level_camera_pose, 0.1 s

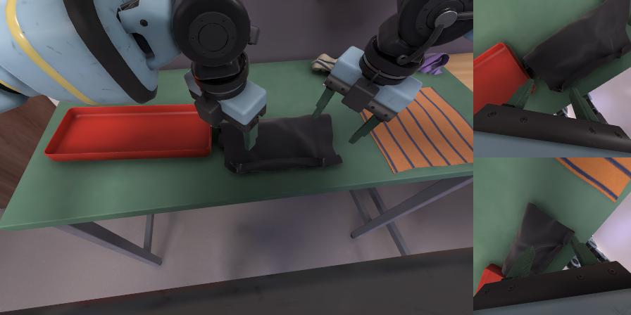R 189 295 275, -9 99 9, 75 13 -65, 71. L -7 294 256, 9 98 15, 76 3 -65, 71. Base. Head -7 56. Camera 381, 0 83 56, 100 0 0
R547574319491599509575513435071 L498574314509598515576503435071 B500500500 E500500

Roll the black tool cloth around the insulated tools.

R547573321489599507565513425076 L498573317511599513566503425076
